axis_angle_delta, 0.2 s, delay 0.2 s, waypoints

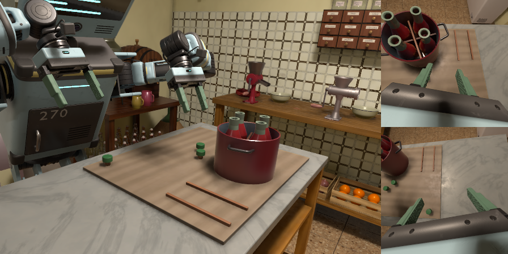R 472 -109 240, 54 20 -82, 34 -94 0, 105. L 553 199 198, 58 -7 -81, -14 -99 -1, 57. Base. Camera 1127 -397 393, -67 68 -30, 70 72 6

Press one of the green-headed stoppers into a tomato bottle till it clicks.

right position: 0.0 0.0 0.1; rotation: 0.80 -0.16 0.57 0.3
left position: -5.9 -7.2 -4.2; rotation: -0.06 0.27 -0.96 3.6
base: 0.0 0.0 0.0
